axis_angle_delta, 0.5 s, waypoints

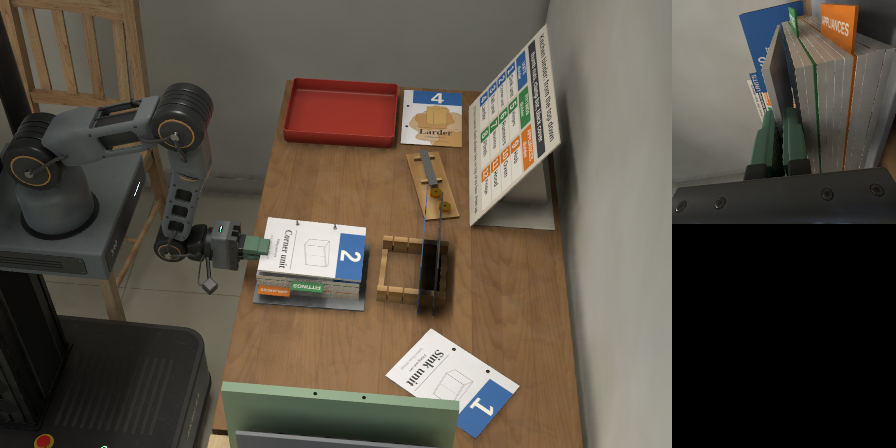R 479 1 78, 100 2 -5, -5 0 -100, 4. Base. Camera 772 -1216 1464, -8 68 -73, 99 12 0

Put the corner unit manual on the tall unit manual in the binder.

position: 0.0 0.0 0.0; gripper: 1.9
